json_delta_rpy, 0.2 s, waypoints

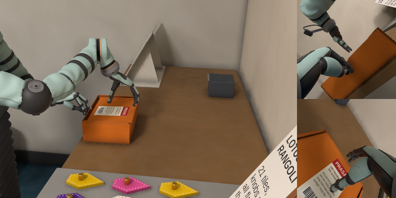R 606 5 108, -12 -1 -99, 99 5 -12, 77, tips 12 -3 105, 18 89 104, 3 82 106. L 473 41 53, 70 -11 -71, -70 11 -71, 0, tips 11 -47 100, 17 -35 102, 3 -41 104. Base. Camera 592 -1064 556, 9 92 -38, 100 -9 2

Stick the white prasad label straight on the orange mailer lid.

{"right": {"position": {"x": 28.7, "y": 1.4, "z": -2.9}, "rotation": {"roll": -0.1, "pitch": 7.6, "yaw": -1.8}, "grip": 0.99, "thumb": {"thumb_x": 0.3, "thumb_y": -6.2, "thumb_z": -1.8}, "index": {"index_x": 0.0, "index_y": 0.8, "index_z": 0.2}, "middle": {"middle_x": 0.0, "middle_y": 6.2, "middle_z": -0.9}}, "left": {"position": {"x": 7.3, "y": -1.0, "z": -0.2}, "thumb": {"thumb_x": 6.5, "thumb_y": -25.1, "thumb_z": -18.1}, "index": {"index_x": -2.2, "index_y": 17.8, "index_z": -12.0}, "middle": {"middle_x": 1.9, "middle_y": 10.6, "middle_z": -6.8}}, "base": {"forward": -0.1, "left": 0.0, "turn_left": 0.0}}
